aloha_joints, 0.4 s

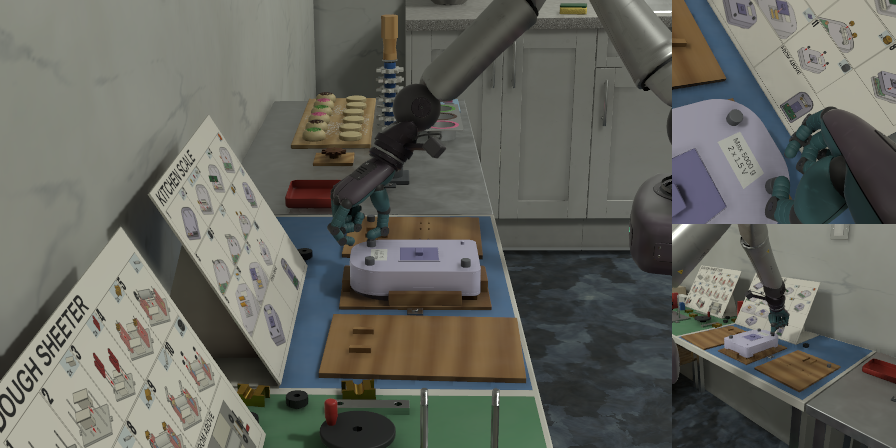R joints 26 46 45 102 -25 14 -23, 565 150 61, 0 -1 -100, 69 72 -1, 11, tips 17 29 105, 17 66 108, 6 43 74, -10 40 66, -22 39 60. Torso joints 638. Base. Camera 60 1636 641, 33 -89 -33, -94 -34 -2
[0.447, 0.812, 0.785, 1.774, -0.429, 0.249, -0.396, 0.11, 0.017, 0.029, 0.105, 0.017, 0.066, 0.108, 0.006, 0.043, 0.074, -0.010, 0.040, 0.066, -0.022, 0.039, 0.060, 0.638, 0.000, 0.000, 0.000]

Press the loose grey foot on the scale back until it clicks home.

[0.483, 0.775, 0.833, 1.778, -0.409, 0.288, -0.402, 0.15, 0.017, 0.026, 0.108, 0.017, 0.066, 0.108, 0.006, 0.043, 0.073, -0.010, 0.040, 0.066, -0.021, 0.039, 0.060, 0.638, 0.000, 0.000, 0.000]
